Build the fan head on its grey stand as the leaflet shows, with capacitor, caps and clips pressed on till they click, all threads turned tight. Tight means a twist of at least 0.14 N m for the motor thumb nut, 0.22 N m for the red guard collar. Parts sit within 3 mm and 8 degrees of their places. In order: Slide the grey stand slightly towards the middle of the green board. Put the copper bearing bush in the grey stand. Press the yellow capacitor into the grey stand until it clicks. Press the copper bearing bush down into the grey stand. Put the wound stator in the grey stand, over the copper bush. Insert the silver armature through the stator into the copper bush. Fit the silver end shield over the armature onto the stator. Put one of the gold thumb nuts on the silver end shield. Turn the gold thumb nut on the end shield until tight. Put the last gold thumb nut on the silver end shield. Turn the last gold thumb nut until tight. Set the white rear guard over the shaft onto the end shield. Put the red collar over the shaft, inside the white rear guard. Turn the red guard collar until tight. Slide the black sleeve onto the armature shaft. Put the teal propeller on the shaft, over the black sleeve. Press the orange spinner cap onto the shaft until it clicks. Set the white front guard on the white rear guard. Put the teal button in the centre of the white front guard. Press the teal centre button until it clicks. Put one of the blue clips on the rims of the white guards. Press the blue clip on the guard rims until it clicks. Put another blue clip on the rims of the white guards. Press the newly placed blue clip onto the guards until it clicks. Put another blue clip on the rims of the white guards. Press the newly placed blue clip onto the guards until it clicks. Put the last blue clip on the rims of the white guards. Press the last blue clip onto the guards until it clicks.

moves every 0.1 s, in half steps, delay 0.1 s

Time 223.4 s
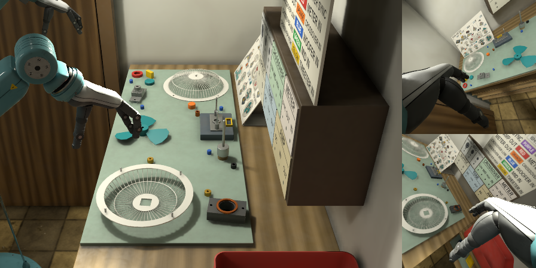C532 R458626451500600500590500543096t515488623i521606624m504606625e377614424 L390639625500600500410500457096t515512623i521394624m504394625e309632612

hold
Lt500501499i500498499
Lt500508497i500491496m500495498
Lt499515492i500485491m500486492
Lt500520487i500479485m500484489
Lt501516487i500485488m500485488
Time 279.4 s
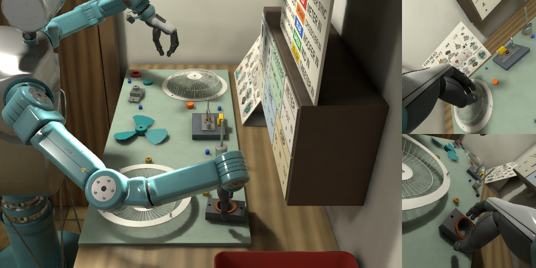C532 R523702485499600500514500599069t515504624i524589625m506589625e455669458 L474662642500600500400500500008t515465625i523441626m507441625e400644687

hold
hold
hold
R500500500t500505500i500495500m500495500
hold
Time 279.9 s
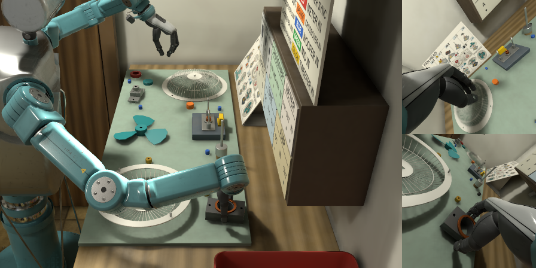C532 R523704485500600500514500599067t515505625i524588625m506588625e454669458 L474662642500600500400500500008t515465625i523441626m507441625e400643687

Ri500495500m500495500
Rt500504500i500495500m500495500
Rt500504500i499500500m500495500
Rt500504500i500501500m501500500
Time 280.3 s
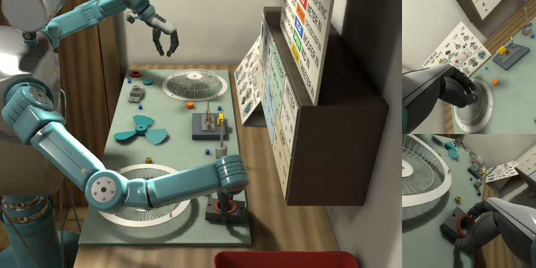C532 R523704485500600500514500599057t515511625i524583626m506582625e454669458 L474662642500600500400500500008t515465625i523441626m507441625e400644687

Rt500504500m500501500
Rt500508499i500495500m500495499
Rt502527495i499485498m499484496
Rt504543487i498476496m499475493
Rt504547483i498475495m499474492
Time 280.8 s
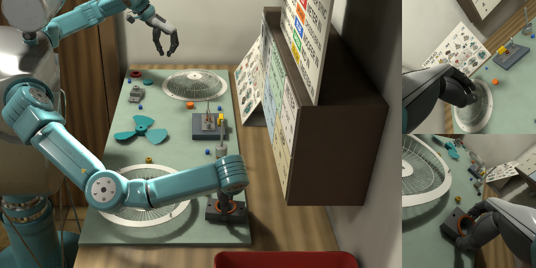C532 R523704485500600500514500599052t516514624i524581625m506581625e454669458 L474662642500600500400500500008t515465625i523441626m507441625e400644687

Rt504549481i498473494m499473491
hold
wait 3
R500488500
R500474500
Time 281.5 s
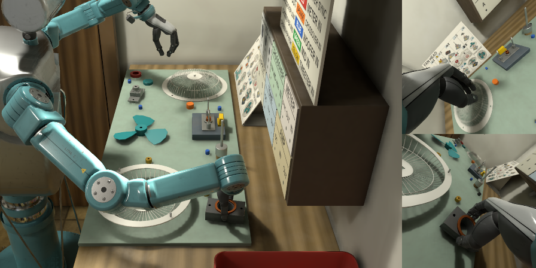C532 R523704485499600500514500599051t515515624i524581625m505581625e455669458 L474662642500600500400500500008t515465625i523441626m507441625e400644687

R500444500 L500500500
R500420500
R500396500
R498386505500502500500
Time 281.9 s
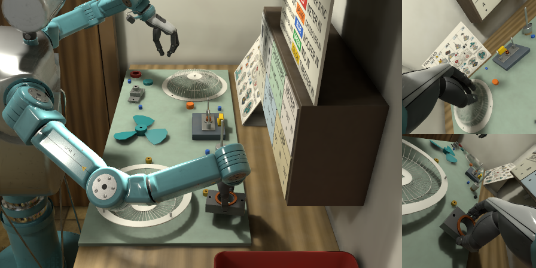C532 R523692485500600500514500599051t515515624i524581625m505581625e457663459 L474662642500600500400500500008t515465625i523441626m507441625e400644687

R497388520500508500500
R495398538500514500500e512456501
R494424564500524500500e503474496
R490450586500534500500e501498502
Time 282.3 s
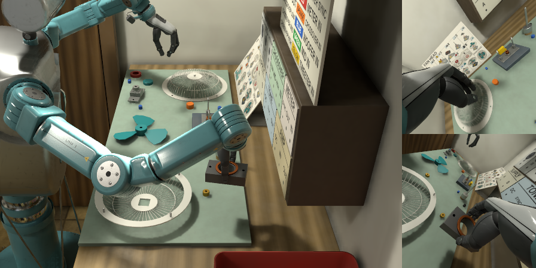C532 R522669491500600500521500598051t515515624i524581625m505581625e460655459 L474662642500600500400500500008t515465625i523441626m507441625e400643687

R490476599502538499500e503516510
R489490602502538499500
R489496602502538499500
R489496602502540499500
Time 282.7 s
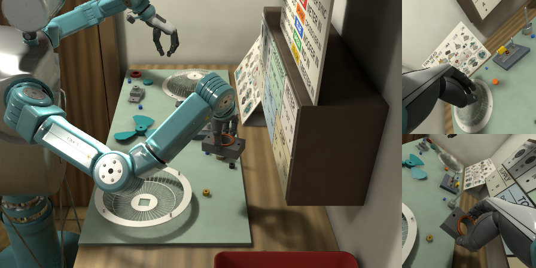C532 R520665512500600499547500588051t515515624i524581625m505581625e461659462 L474662642500600500400500500008t515465625i523441626m507441625e400643687

R489496602502540499500
R488494600503538501500
R490496599501538502500
R490496599500538500500
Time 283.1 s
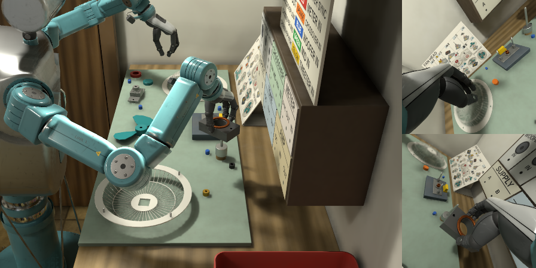C532 R518665533500600500570500571051t515515624i524581625m505581625e467660473 L474662642500600500400500500008t515465625i523441626m507441625e400643687

R489496602502538499500
R488494600502540499500
R488494600500540500500
R488496600500538500500
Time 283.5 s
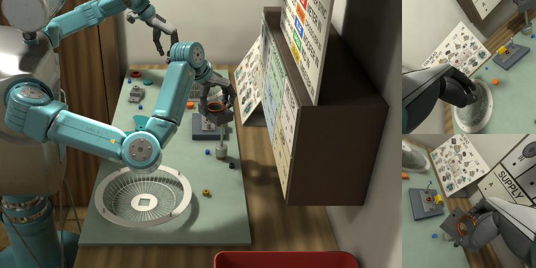C532 R516665555500600500588500548051t515515624i524581625m505581625e472659491 L474662642500600500400500500008t515465625i523441626m507441625e400643687

R488496600502538499500
R488496600501538497500
R488498600499538498500e500456597
R489504598500536500500e496440585
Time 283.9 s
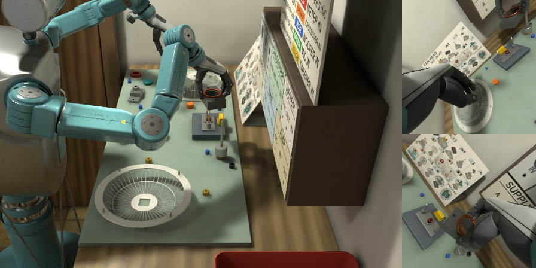C532 R514666576500600500598500522051t515515624i524581625m505581625e474653513 L474662642500600500400500500008t515465625i523441626m507441625e400643687

R492522576502530499500e493452562
R493542553502520499500e492478538
R497544526502510499500e497492513
R499530507e502500499
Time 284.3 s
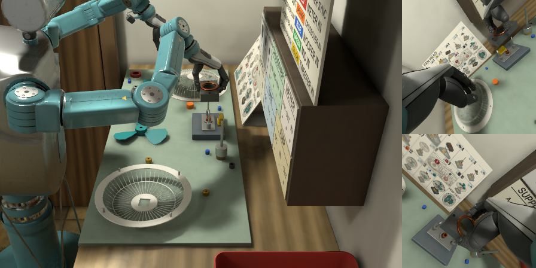C532 R512672591500600499600500503051t515515624i524581625m505581625e472647522 L474662642500600500400500500008t515465625i523441626m507441625e400643687

R499514498e502502495
R497502499500500500500
hold
R500496500
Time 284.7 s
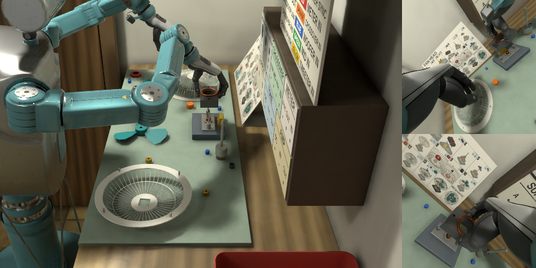C532 R512676591500600500600500502051t515515624i524581625m505581625e472647522 L474662642500600500400500500008t515465625i523441626m507441625e400643687

hold
hold
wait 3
R499500498501500502500
R499506498502498504500
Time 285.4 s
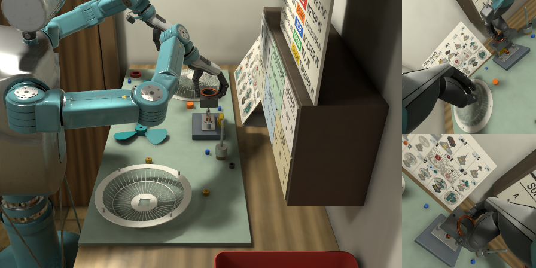C532 R512676592500600500600500502051t515515624i524581625m505581625e472647522 L474662642500600500400500500008t515465625i523441626m507441625e400643687

R500510500
R500510500
R498510501
R498508501
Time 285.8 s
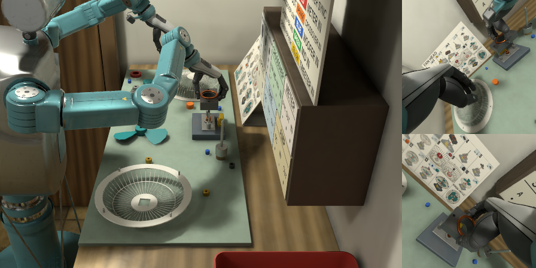C532 R512679591499600500600501503051t515515624i524581625m505581625e472649521 L474662642500600500400500500008t515465625i523441626m507441625e400643687

hold
R500498500
hold
hold
R499498498
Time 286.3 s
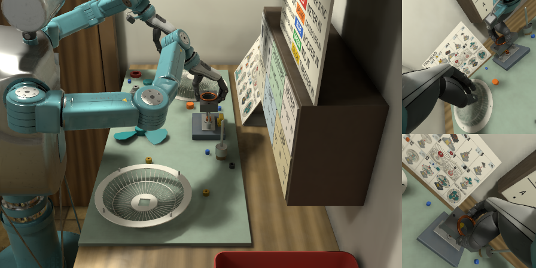C532 R512680592499600500600501503051t515515624i524581625m505581625e472650521 L474662642500600500400500500008t515465625i523441626m507441625e400643687

R499504498
R500514500
R500526500
R499534498
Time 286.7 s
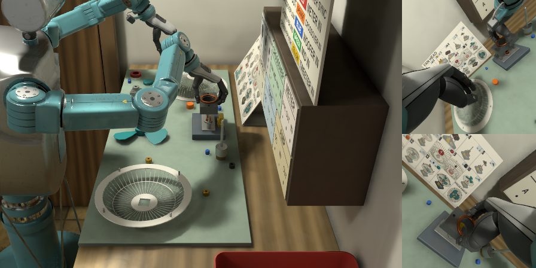C532 R512684592499600500600501503051t515515624i524581625m505581625e472652521 L474662642500600500400500500008t515465625i523441626m507441625e400643687

R499538498
R500532500502500499500
R500520500
R500508500
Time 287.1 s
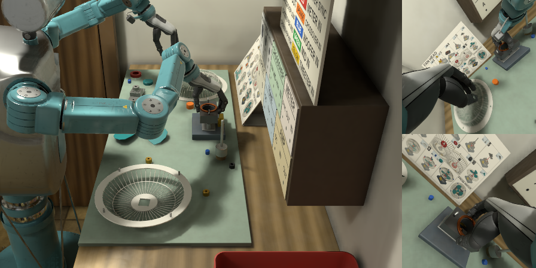C532 R512691591499600501600501503051t515515624i524581625m505581625e472656519 L474662642500600500400500500008t515465625i523441626m507441625e400643687

hold
hold
hold
R500496500
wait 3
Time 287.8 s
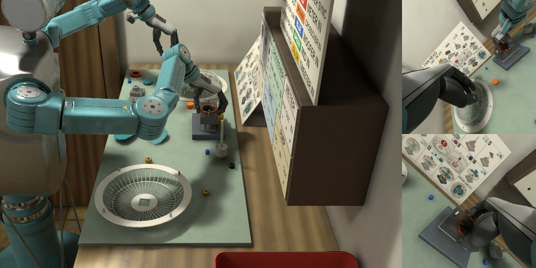C532 R512691591499600501600501503052t515514624i524581625m505581625e472656520 L474662642500600500400500500008t515465625i523441626m507441625e400643687

R500500500t502532492i499484498m500483496
Rt500506500i500497500m500497500
Rt500499500i500501500m500501500
Rt500499500i500501500m500501500
Rt500499500i500502500m500502500
Rt500499500i500502500m500502500
Rt500493499i500507500m500507500
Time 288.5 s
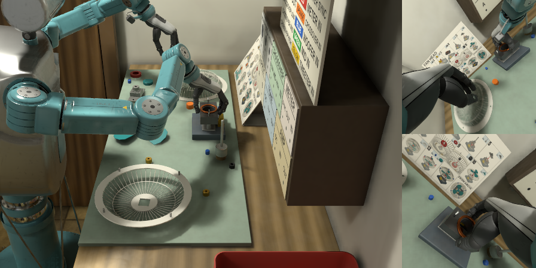C532 R512691591499600501600501503058t515511625i524584625m505584625e472656520 L474662642500600500400500500008t515465625i523441626m507441625e400643687

Rt500492499i500508500m500508500
Rt500495500i500504500m501505500
Rt500499500i500499500m501500500
R500496500t500501500i500497500m501497500 L501500497498498501500t500504500i500496500m500496500
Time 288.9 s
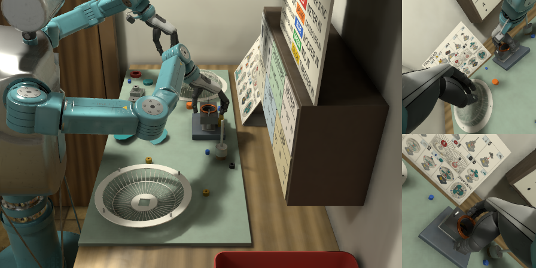C532 R512691591499600501600501503070t515504624i524590625m506590625e472657520 L474662642500600500400500500008t515465625i523441626m507441625e400643687

R498488501m500497500 L503500492496496500500t500508500i500492500m500492500
R497474499t500501500 L507502483493492499500
R498450492 L512504471486488498500
R499436476500496500500 L518506457479482499500
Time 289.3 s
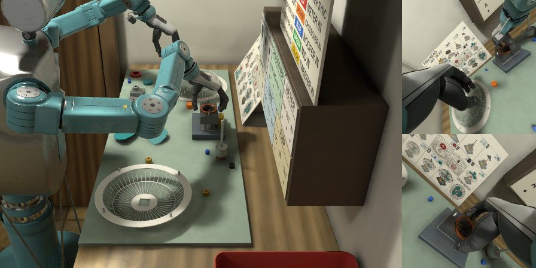C532 R512685591499600501600501503067t515506624i524588625m506588625e472654519 L476663638500600494400500494023t515472624i523434626m507434625e402644686

R497436445500488500500 L522508446474478497500
R496442417498484501500 L524510441473474496500
R495444406498482501500e510480405 L524510441472474494500
R494444409500480500500 L524510441471474492500
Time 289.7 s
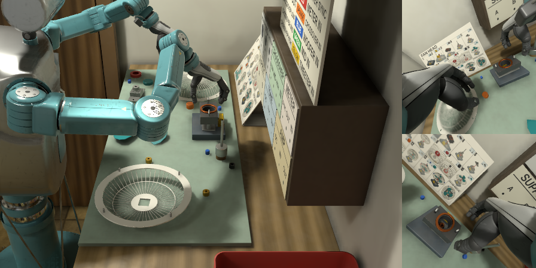C532 R511672576499600501599501513067t515506624i524588625m506588625e475650504 L481664626506597475403500476024t515473624i524433626m507433625e409648682

R494446409500480500500 L522510442473474491500
R494446409498480501500 L523510439475474490500
R493446407498482501500 L523512439474474489500
R494446409498482501500 L521512440473476487500e527526473
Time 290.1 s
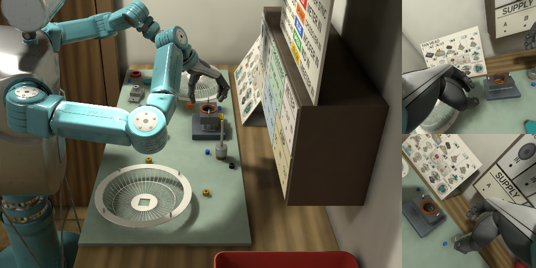C532 R509661556500600501596500528067t515506624i524588625m506588625e473646485 L486666612518589459409500458024t515473624i524433626m507433625e415653676

R494446409498482501500 L520512438475476486500e528526470
R494444409500480500500 L522512437475474486500
R494444409500480500500 L522510437476474483500
R496448412498482501500 L520512438478474482500
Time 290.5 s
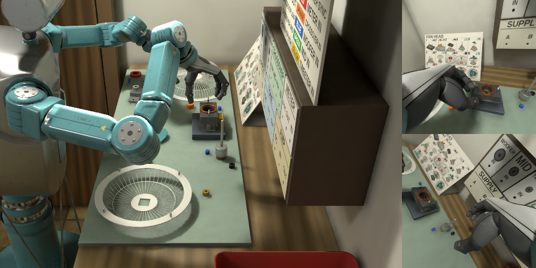C532 R508649536500600500591500541067t515506624i524588625m506588625e468643470 L491668598536578449418500442024t515473624i524433626m507433625e421660668

R496454421498484501500 L520512438478474482500
R495464437500488500500e476484458 L522514437478474482500
R497476459500492500500e484486472 L524514436478474480500e530534435
R499486476 L522514437480474479500e527532430
